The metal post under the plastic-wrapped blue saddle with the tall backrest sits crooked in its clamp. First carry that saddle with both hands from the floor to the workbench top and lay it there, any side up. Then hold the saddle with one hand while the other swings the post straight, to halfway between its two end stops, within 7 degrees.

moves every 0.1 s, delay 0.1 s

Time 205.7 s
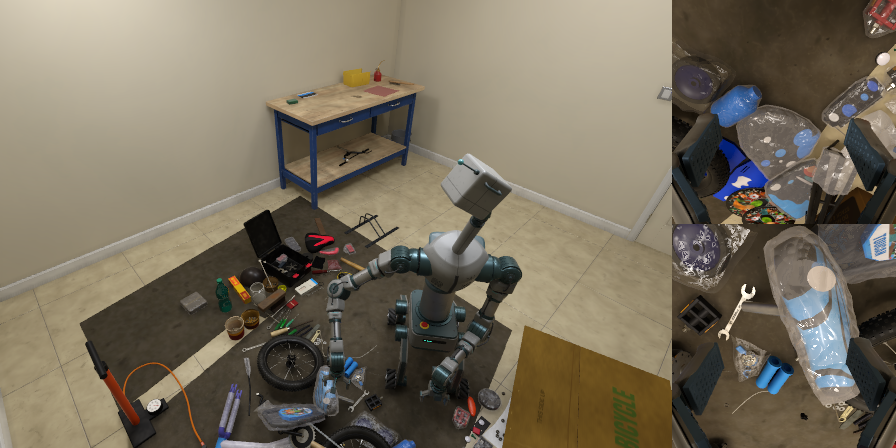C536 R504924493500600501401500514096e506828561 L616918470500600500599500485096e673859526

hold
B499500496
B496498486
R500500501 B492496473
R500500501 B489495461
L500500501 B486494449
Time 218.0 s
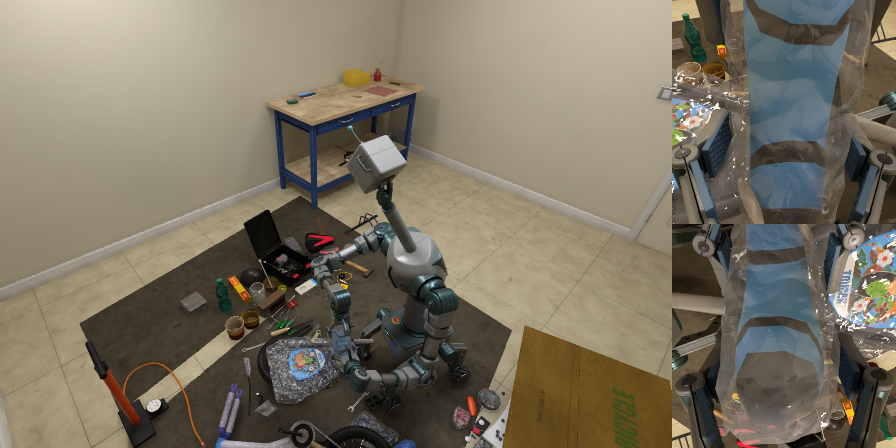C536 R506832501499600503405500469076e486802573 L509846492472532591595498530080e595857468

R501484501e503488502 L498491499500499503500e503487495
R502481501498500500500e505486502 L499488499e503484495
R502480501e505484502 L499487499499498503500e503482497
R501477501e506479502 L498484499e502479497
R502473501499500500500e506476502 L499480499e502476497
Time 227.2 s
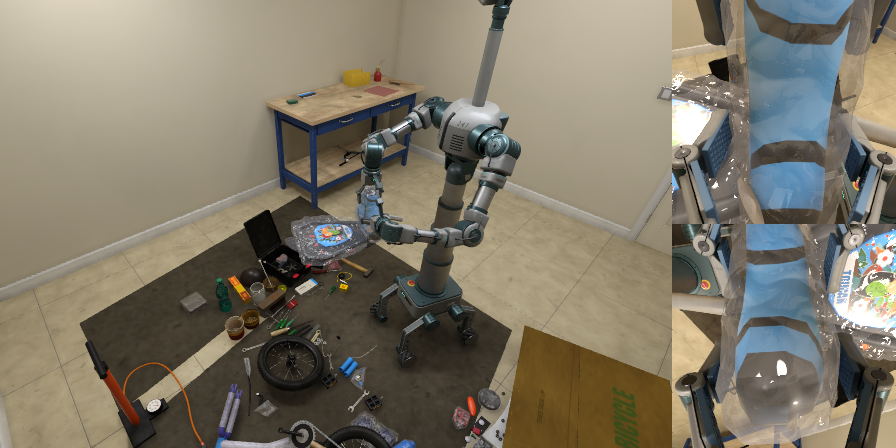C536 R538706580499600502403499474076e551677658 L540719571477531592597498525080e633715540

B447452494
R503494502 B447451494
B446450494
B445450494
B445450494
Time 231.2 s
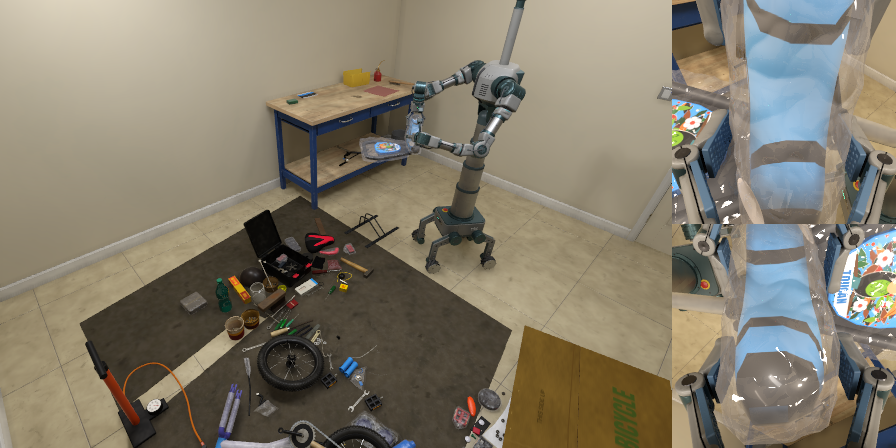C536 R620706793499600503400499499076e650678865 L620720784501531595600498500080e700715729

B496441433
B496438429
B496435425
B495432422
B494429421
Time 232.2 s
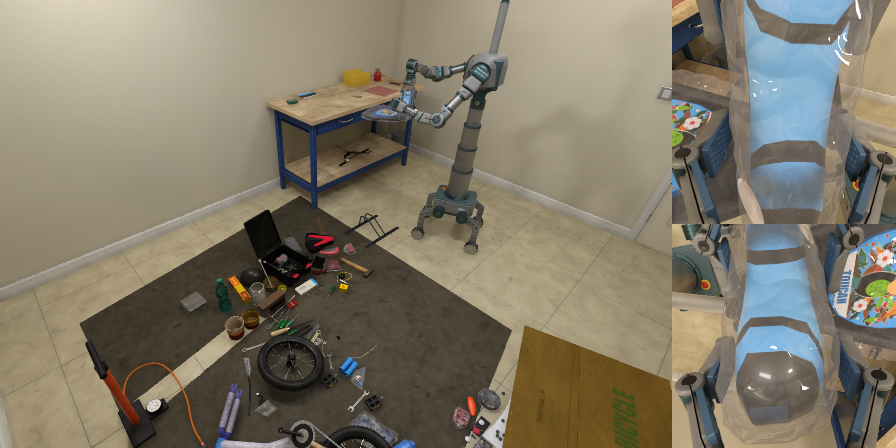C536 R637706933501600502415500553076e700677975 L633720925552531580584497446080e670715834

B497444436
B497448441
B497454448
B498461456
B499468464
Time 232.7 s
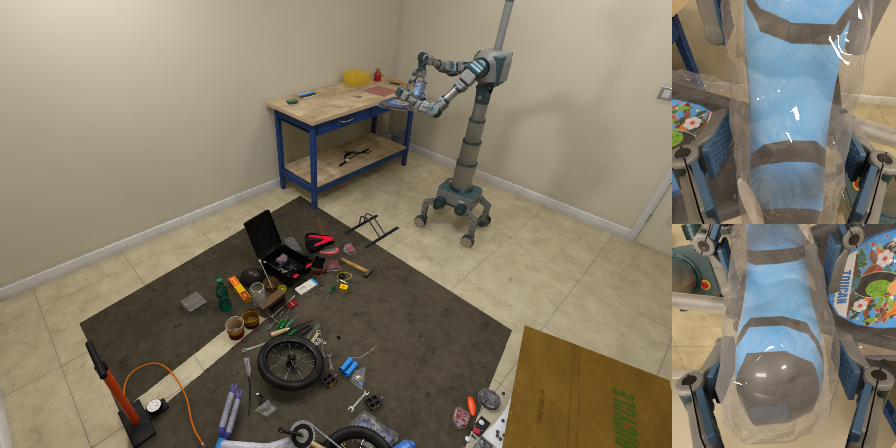C536 R670706988501600502431499572076e743677999 L664720982570531564568498427080e677715886

B499475472
B500483480
B500491489
B502498497
B506502500
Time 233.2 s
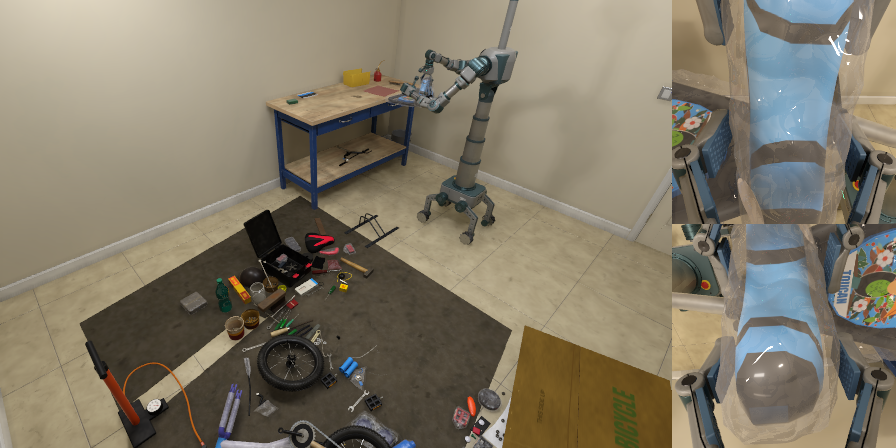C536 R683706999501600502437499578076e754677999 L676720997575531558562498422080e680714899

B513503500
B521504500
B528506500
B535507499
B541509499
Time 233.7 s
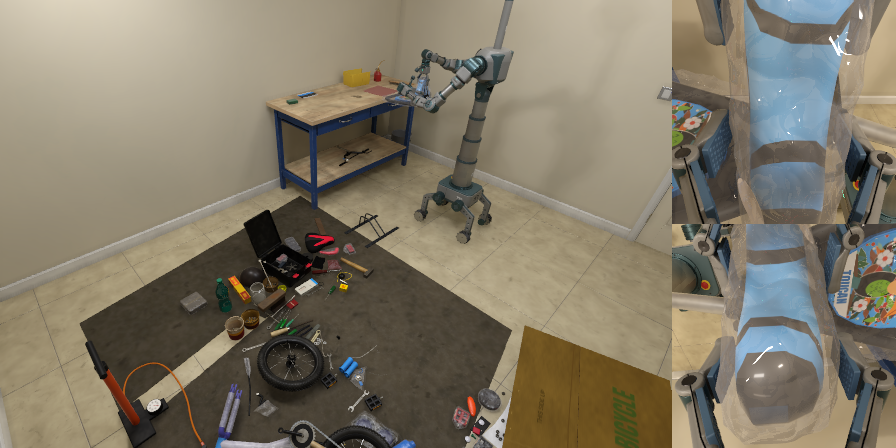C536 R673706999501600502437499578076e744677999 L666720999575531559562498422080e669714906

B546510499
B551512499
B556513499
B560514498
B562514498
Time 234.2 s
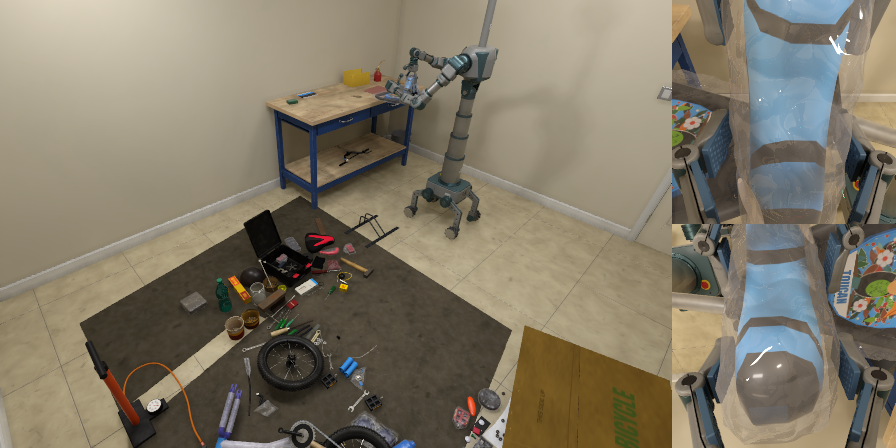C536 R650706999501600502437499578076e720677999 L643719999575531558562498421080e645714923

B566515498
B568515498
B569515498
B569516498
B569516498
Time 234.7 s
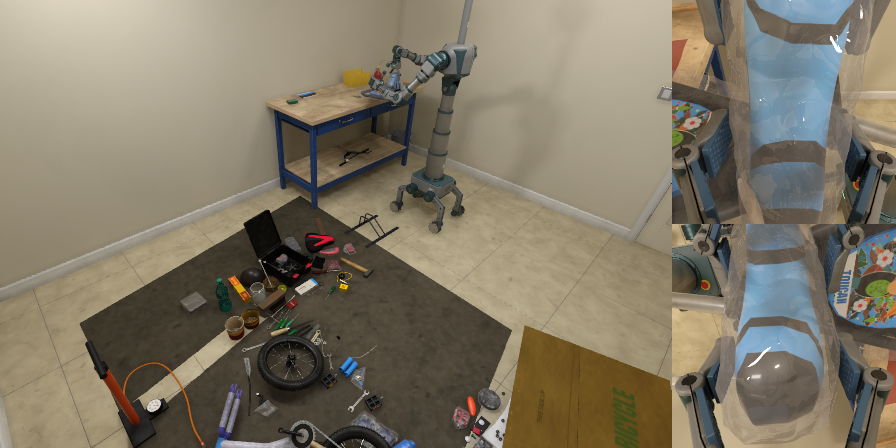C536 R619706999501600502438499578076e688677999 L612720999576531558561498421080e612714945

B568515498
B567515498
B564514498
B560513498
B557513499
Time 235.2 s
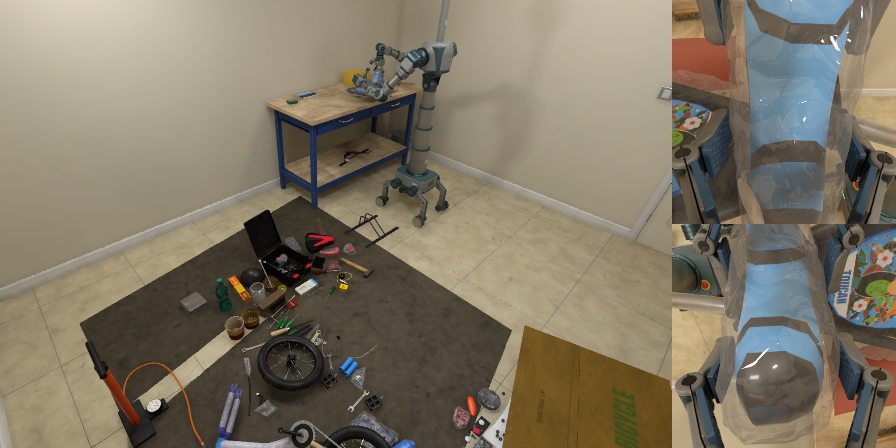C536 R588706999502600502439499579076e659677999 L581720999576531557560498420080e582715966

B552512499
B547511499
B542509499
B536508499
B529507499
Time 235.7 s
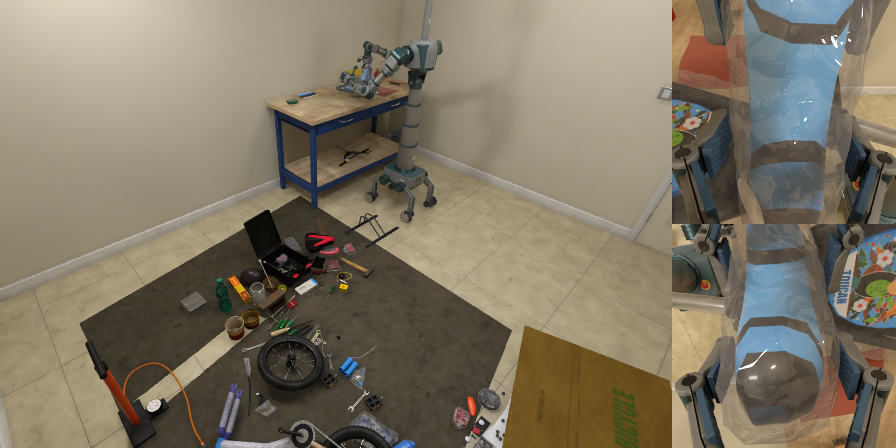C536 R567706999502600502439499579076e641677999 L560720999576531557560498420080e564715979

B522505499
B516503499
B509502500
hold
hold
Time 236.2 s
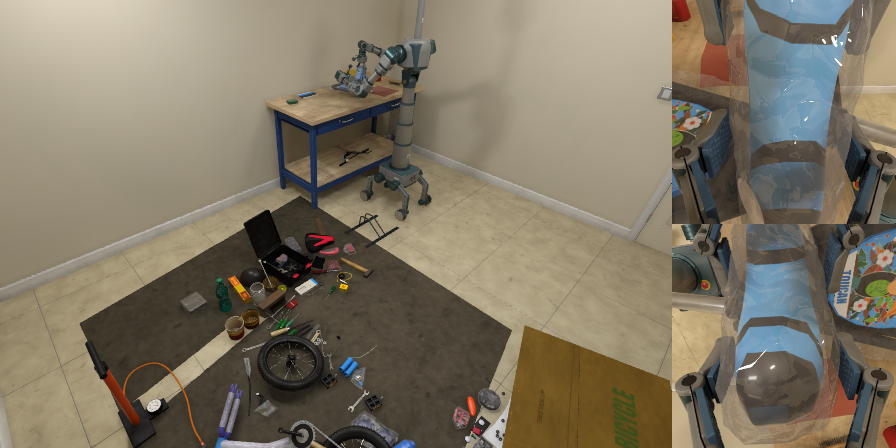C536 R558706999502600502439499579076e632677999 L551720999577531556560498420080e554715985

hold
hold
hold
R498502503501500501500e499496501 L497507504501500501500
R495510506e500493503 L494515506
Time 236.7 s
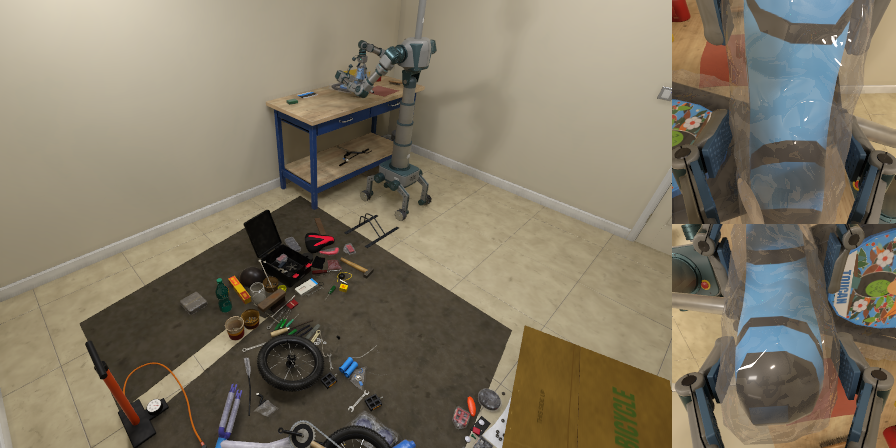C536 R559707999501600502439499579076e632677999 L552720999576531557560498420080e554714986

R494516507501499501500e501491505 L494521508501499501500
R495518507502498502500e501494504 L495524507502498502500
R498516503e501500501 L498521504
R501510500e501503499 L500515500
R502506499e500503498 L502511499
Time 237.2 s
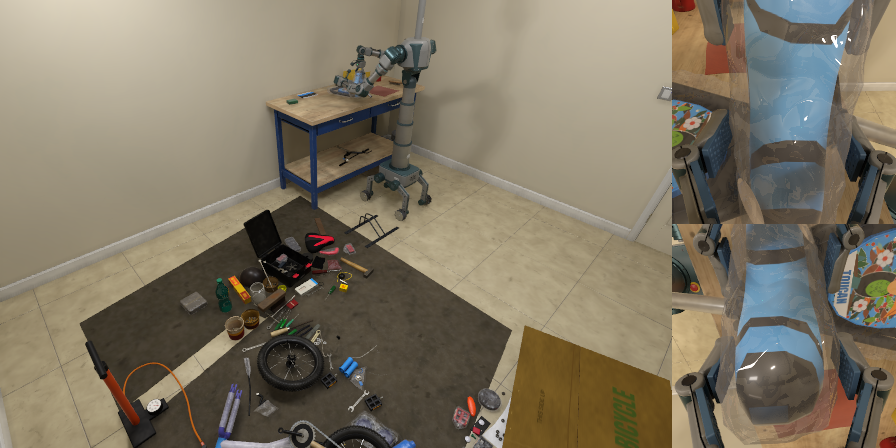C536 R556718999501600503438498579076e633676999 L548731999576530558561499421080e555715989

R502504499e500503498 L502510499
R502500500e499501498
Re499499499
L502500499
hold
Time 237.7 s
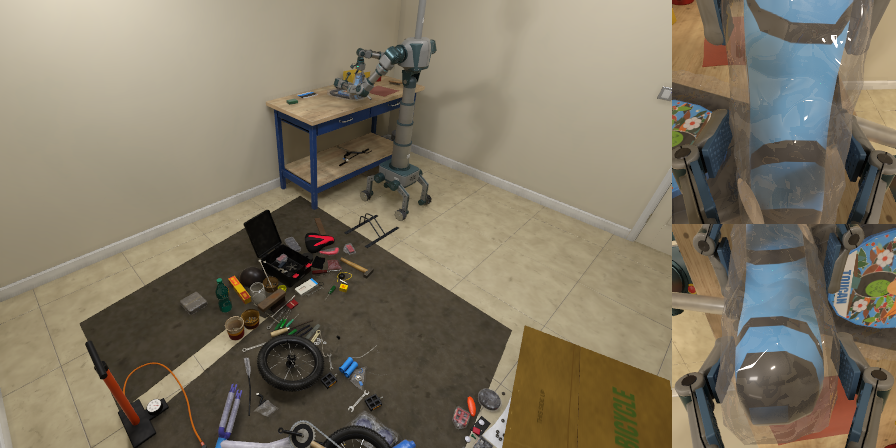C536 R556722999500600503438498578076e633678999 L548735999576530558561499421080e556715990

L502500499500500502515
hold
L501499499501500501500
hold
L501497498
L494494493
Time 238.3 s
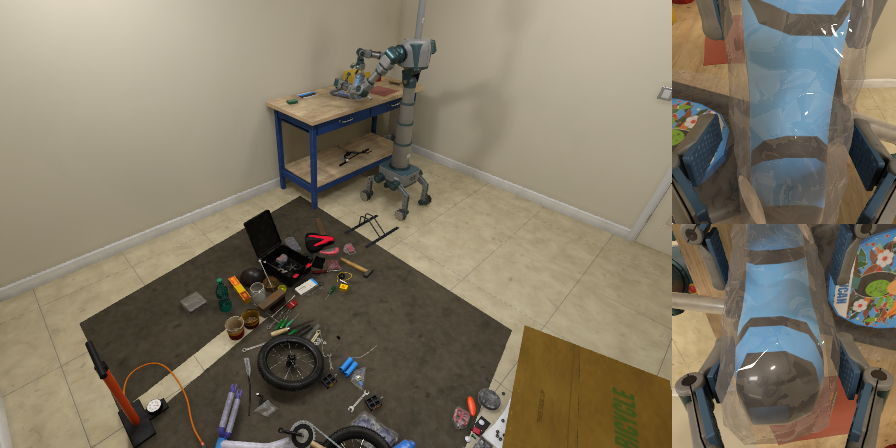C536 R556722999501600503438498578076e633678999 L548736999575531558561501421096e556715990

L484490485
L477487477502501503500
L477487473505503506500
L487491477509505509500
L498496482511506512500
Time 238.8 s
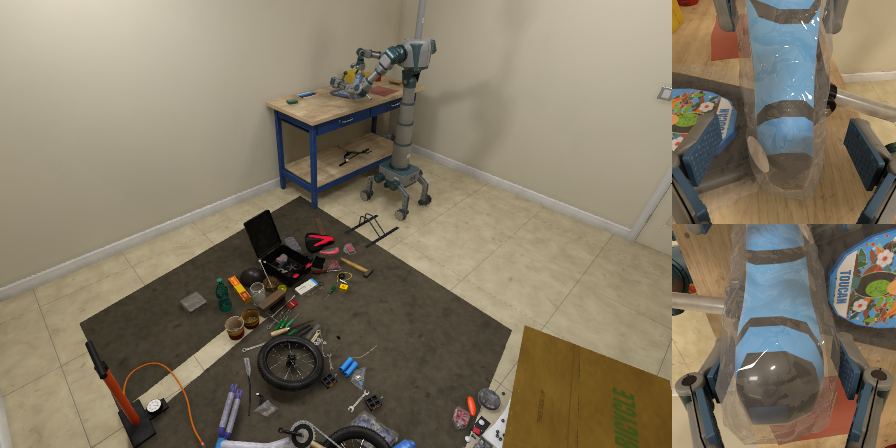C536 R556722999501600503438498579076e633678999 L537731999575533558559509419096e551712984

L506499486511507513500
L509500489512507513500
L510501491512506513500
L510502491511506512500
L511501491511507512500
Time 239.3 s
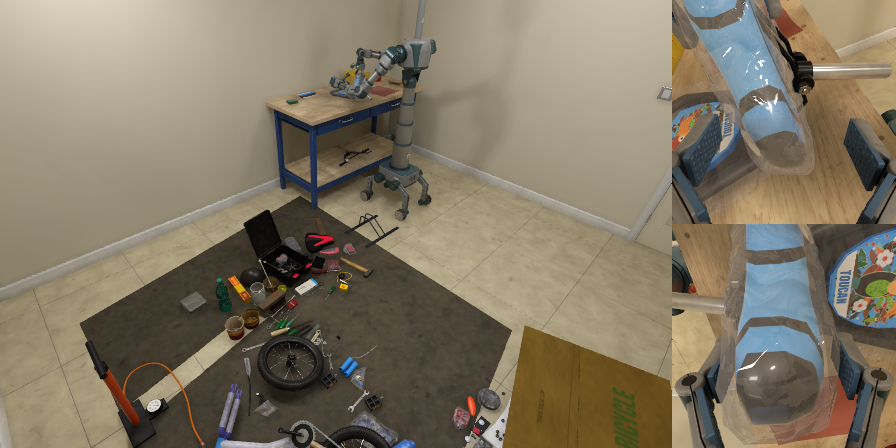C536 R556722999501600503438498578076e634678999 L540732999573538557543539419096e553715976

L512501492512507513500
L512503492512506513500
L512503492512506513500
L512502493512506512500
L513502493511506512464
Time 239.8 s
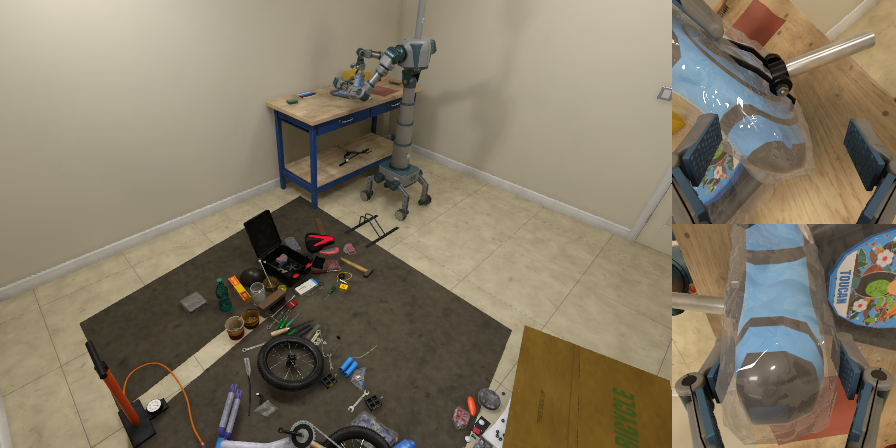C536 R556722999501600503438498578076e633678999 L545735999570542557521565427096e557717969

L513503493511507513500
L513503494512507513500
L514504494512506513500
L515504494512506513500
L515503495512506512500
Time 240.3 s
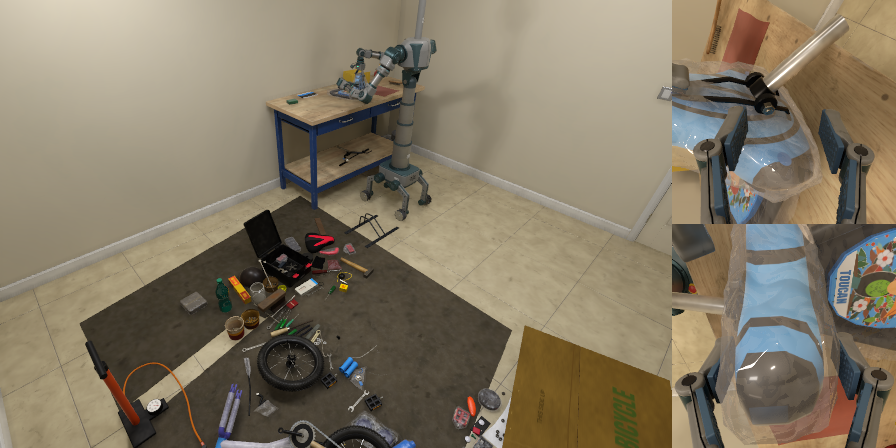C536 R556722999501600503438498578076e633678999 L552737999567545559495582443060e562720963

L514503495511506512500
L515505495511507513500
L515505496512507513500
L515504496512506513500
L515504496511506513500
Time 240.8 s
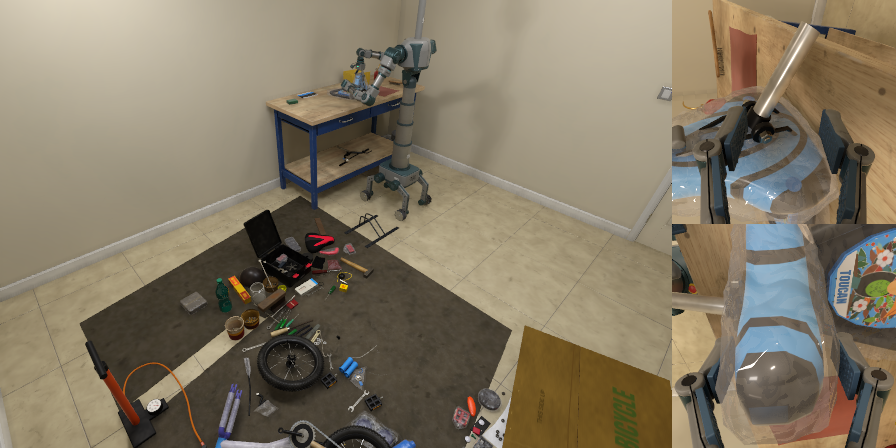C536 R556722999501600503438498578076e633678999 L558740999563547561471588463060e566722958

L515504495511506512500
L515504495512506512500
L514503496511506511500
L512503497509505510500
hold
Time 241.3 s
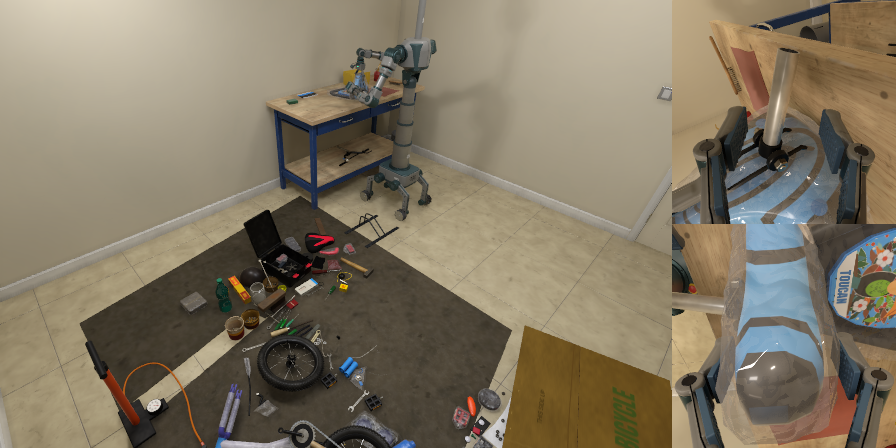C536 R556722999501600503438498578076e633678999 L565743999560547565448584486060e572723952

L503499499501501502500
hold
hold
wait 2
L503497499
L504497499
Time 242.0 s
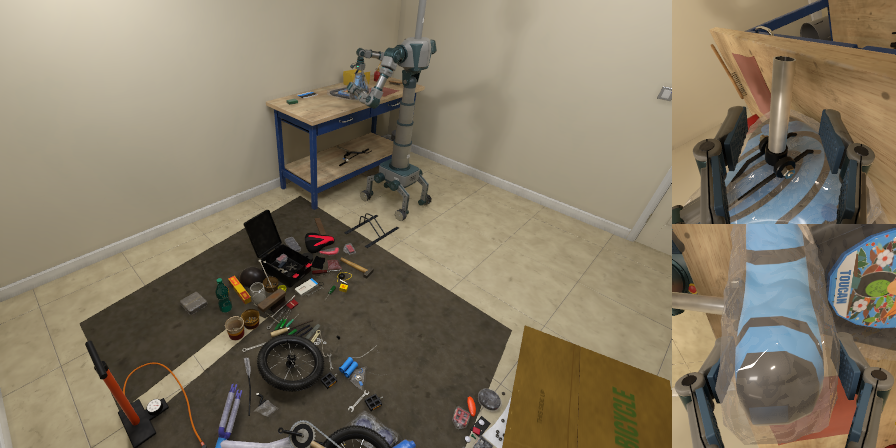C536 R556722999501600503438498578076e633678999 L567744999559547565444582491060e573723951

L503497500
L502498500
hold
hold
L505501502
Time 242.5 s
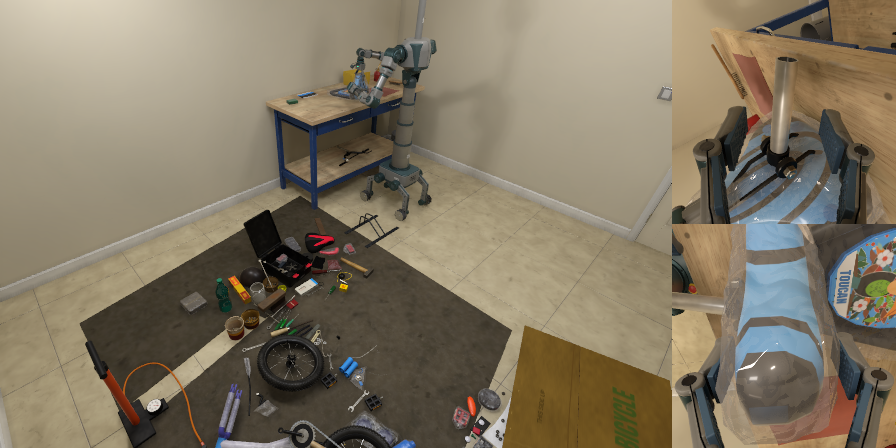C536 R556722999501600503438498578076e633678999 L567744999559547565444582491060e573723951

L510505506501499501500
L514508511502499502500
L516509514502499502500
L515509513
L513508512
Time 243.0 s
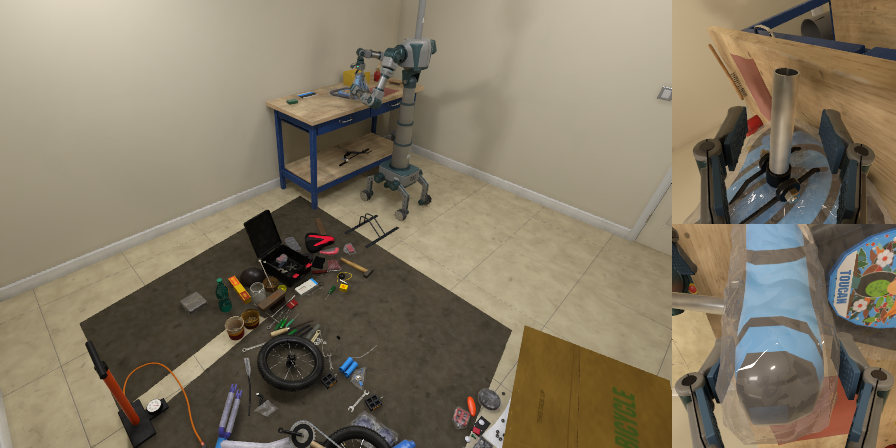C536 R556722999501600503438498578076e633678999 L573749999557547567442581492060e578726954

L511506511
L511505510
L508503507
hold
hold
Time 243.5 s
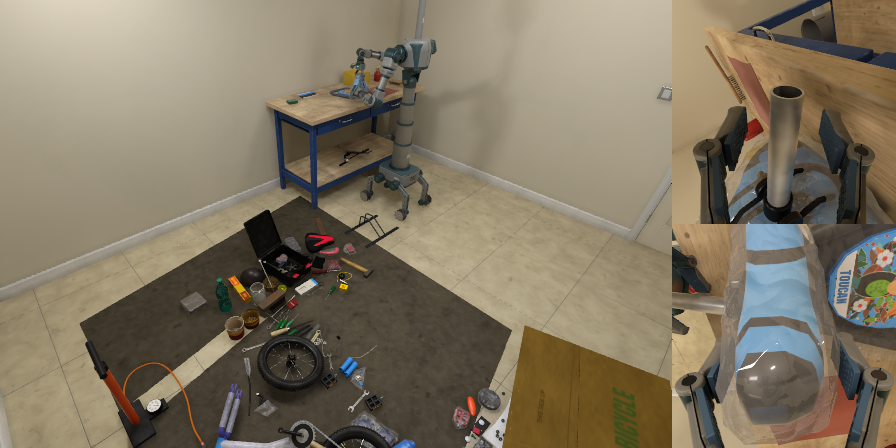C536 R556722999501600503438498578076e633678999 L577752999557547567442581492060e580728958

L501498499500500500460
L502498499500500500460
L502498499500500501460
L502499499500500501460
L502499500500500500471
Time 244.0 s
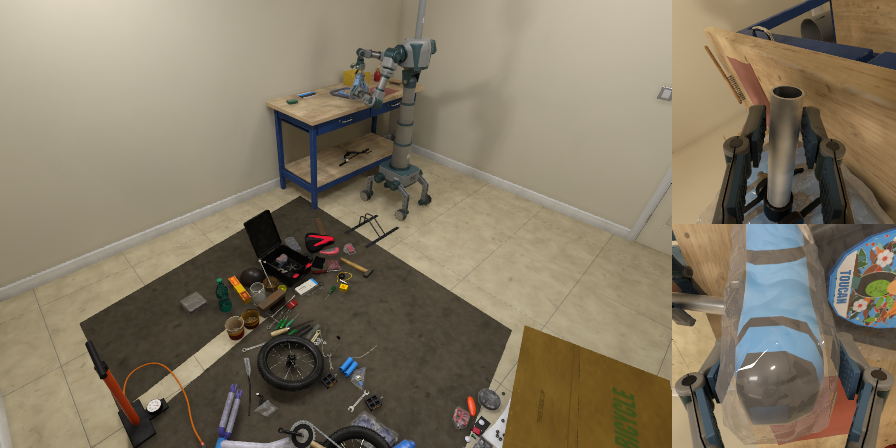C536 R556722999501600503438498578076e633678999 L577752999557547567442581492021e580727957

hold
hold
L501498499
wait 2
L502497499498499498500
L502495499496499497500
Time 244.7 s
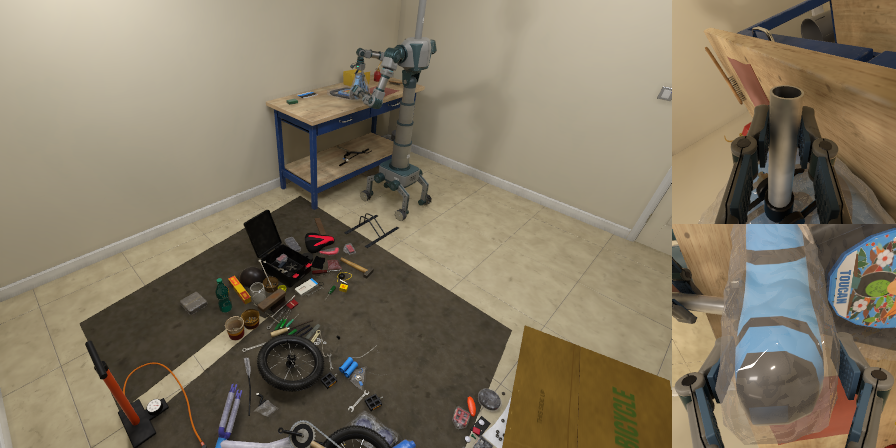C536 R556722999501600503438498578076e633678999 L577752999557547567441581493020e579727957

L503494498494499495500
L503492498492499493500
L503491498491499492500
L502490498490499491500
L502489498490499491500
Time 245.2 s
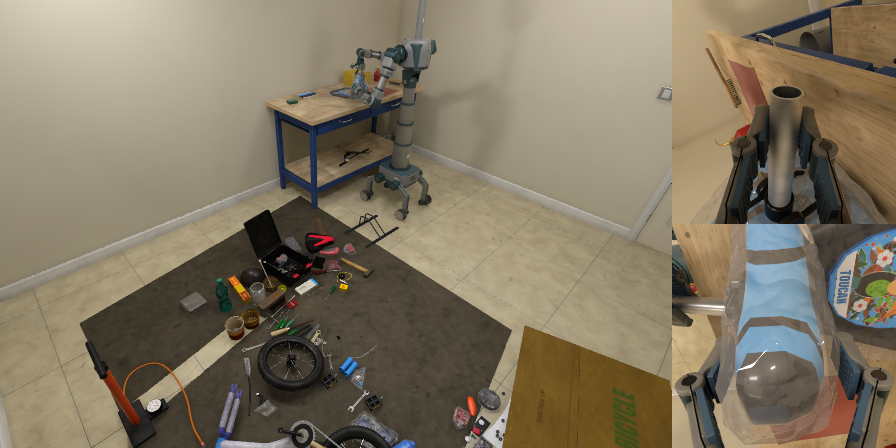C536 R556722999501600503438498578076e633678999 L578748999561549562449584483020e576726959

L502490499490499492500e494499511
L502491500492499493500
L502493500493499494500
R502496499 L501494500494499495500
L501495500496499496500
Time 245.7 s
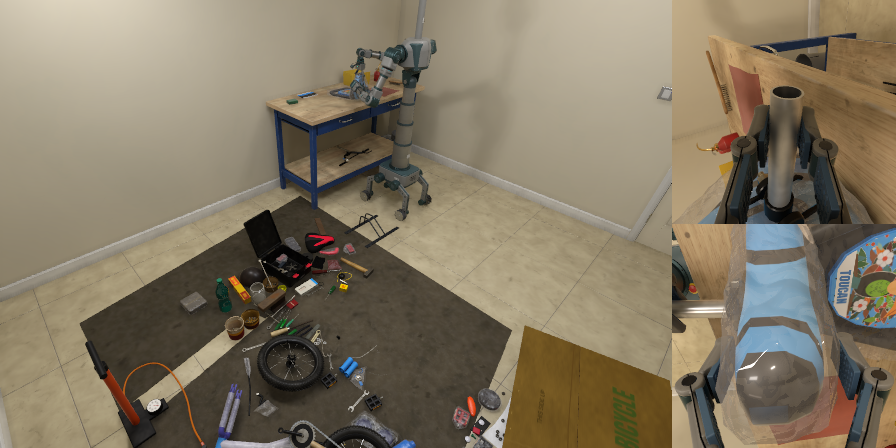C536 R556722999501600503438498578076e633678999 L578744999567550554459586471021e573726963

hold
hold
hold
R502501499501501502520 L501498500499499499539
hold
hold
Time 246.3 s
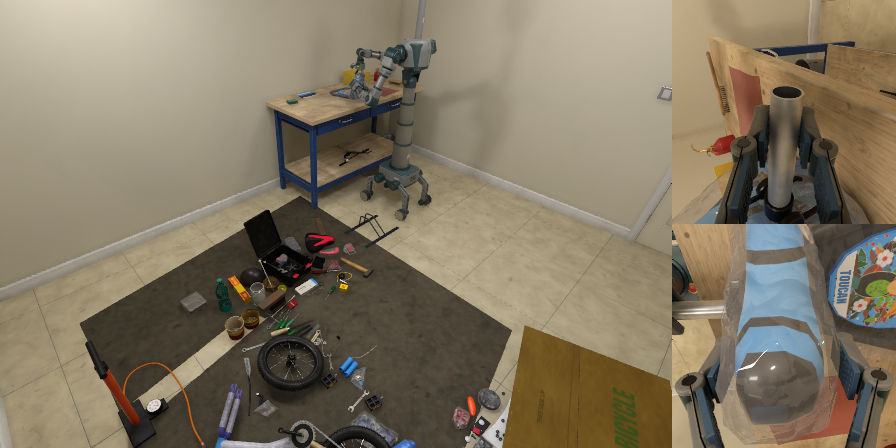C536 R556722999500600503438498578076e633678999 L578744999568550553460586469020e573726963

hold
hold
hold
R502494500 L498496497
R502484499 L492491492
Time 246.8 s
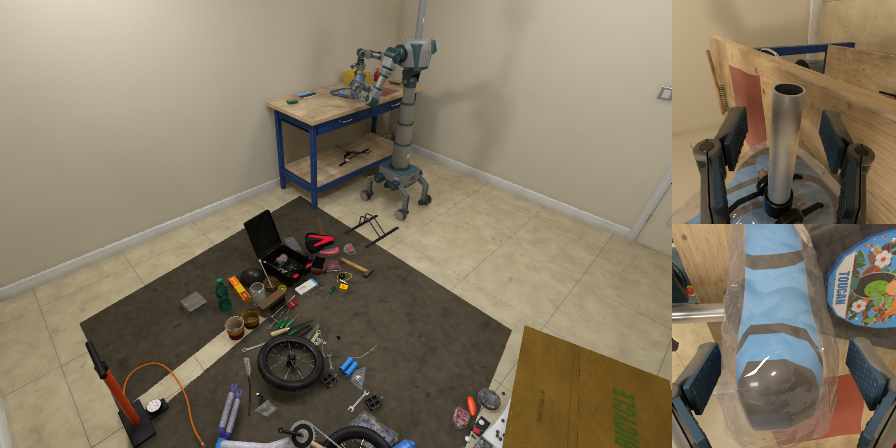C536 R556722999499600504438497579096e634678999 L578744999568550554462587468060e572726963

R504474499e497485505 L485486486
R506467499e498477509 L479482481
R513466502e504473516 L475478479
R522469505e513471523 L473477477
R528476507e518475524 L475478479
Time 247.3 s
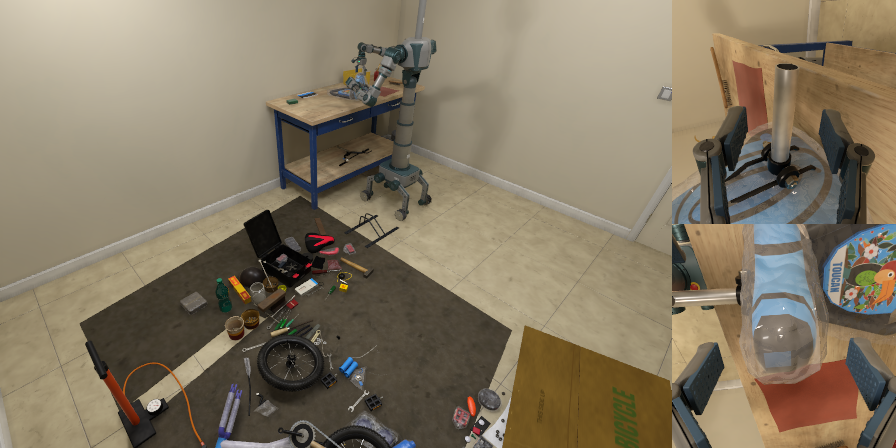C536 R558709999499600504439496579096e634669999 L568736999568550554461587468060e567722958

R528481507e519479521 L479481482
R522488506e514487514 L486487487
R511494503e505494505 L494493495
L500497499
hold
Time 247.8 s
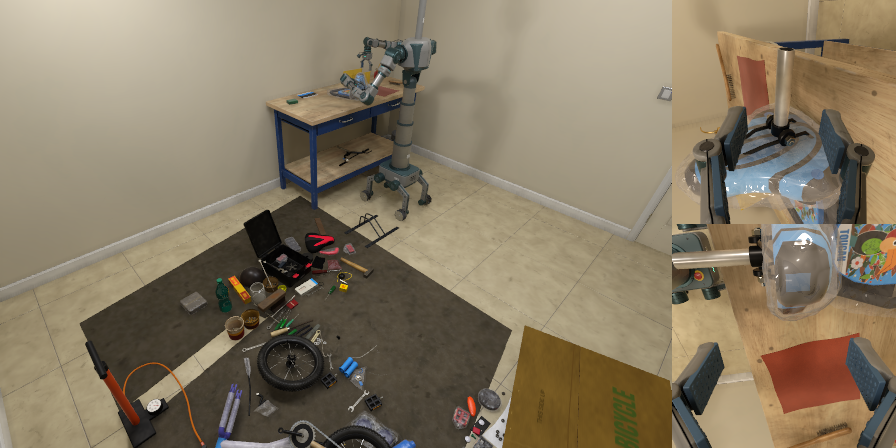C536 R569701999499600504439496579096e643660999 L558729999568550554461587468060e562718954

hold
hold
hold
R503497500
R504497500
hold
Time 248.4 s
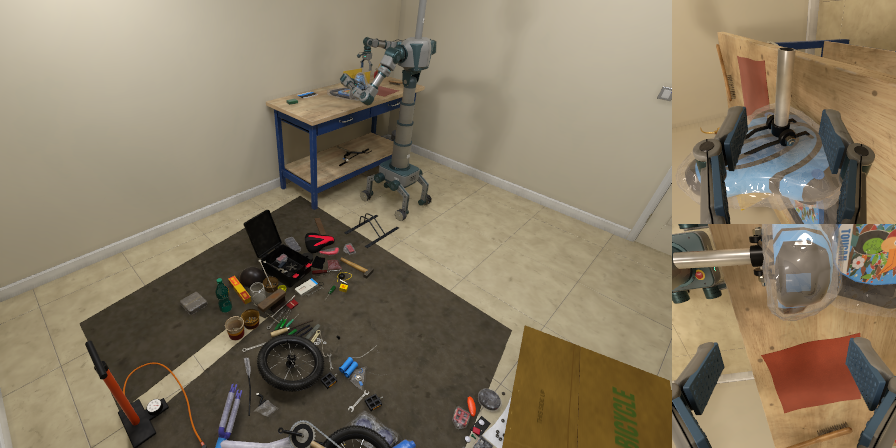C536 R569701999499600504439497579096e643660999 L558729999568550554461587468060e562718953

hold
hold
hold
hold
hold
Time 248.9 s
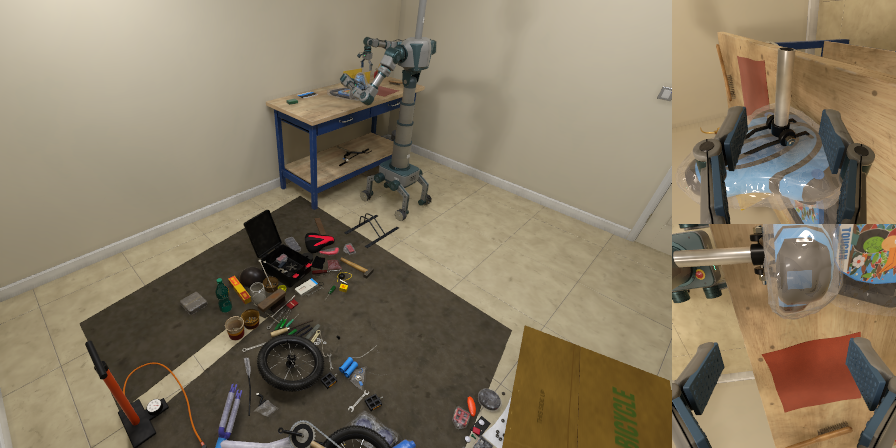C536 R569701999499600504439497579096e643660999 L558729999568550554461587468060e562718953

hold
hold
hold
hold
hold
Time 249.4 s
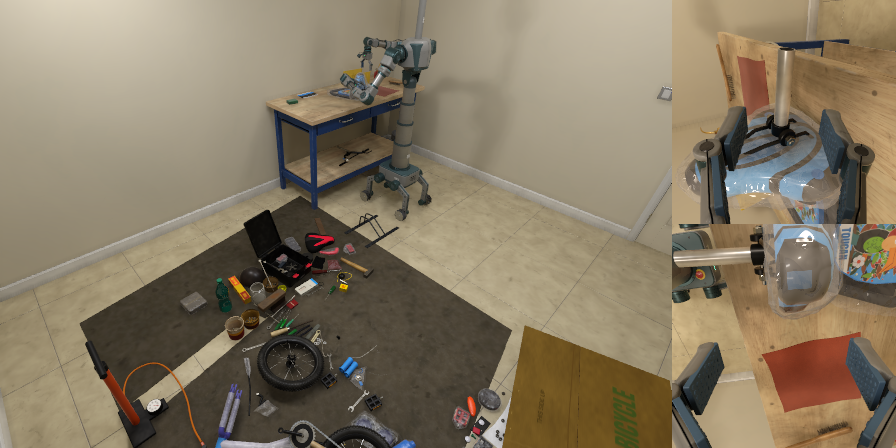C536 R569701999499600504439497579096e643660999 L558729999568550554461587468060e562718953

done
